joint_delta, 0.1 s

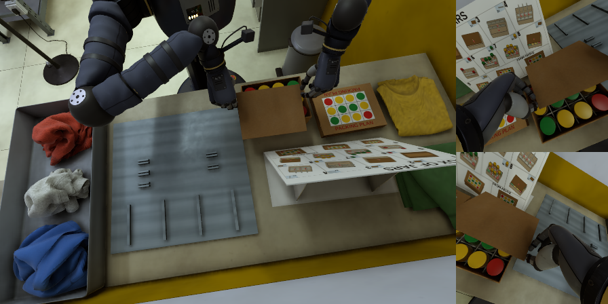R joints 92 32 -83 130 68 -98 122, 419 -41 139, -9 29 -95, 92 -35 -19, 0, tips 14 36 123, 16 58 125, 7 43 71, -10 41 63, -21 40 57. L joints 89 57 -82 112 87 -68 43, 497 165 136, -27 -19 -95, -92 34 19, 0, tips 14 -37 123, 16 -58 125, 7 -44 69, -10 -40 61, -21 -39 55. Torso joints 579. Base. Camera 729 -193 733, -27 8 -96, 47 88 -6

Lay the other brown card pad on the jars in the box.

R498446501460498498516502t501499500i500500500m500500501r500500501l500500501 L494527509481531493446500t501499500i501502499m500500499r500499499l500499499 B500500500
